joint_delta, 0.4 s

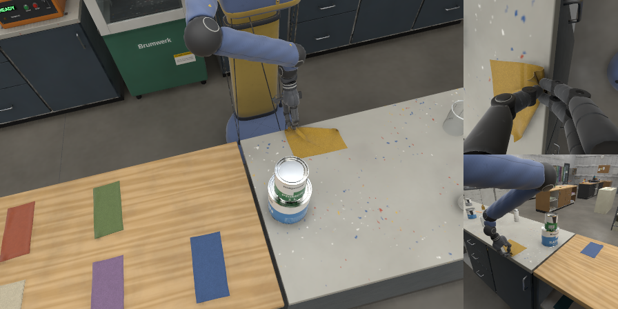R joints 88 13 -127 116 -62 -43 11, 624 -4 27, 42 0 -91, -91 0 -42, 0, tips 0 -7 177, 15 7 178, -15 6 178. Torso joints 932. Camera 1514 -382 1210, -56 5 -83, 22 97 -9

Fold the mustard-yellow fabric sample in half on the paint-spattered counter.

R502501501501498502501500t500509492i500496495m500497495
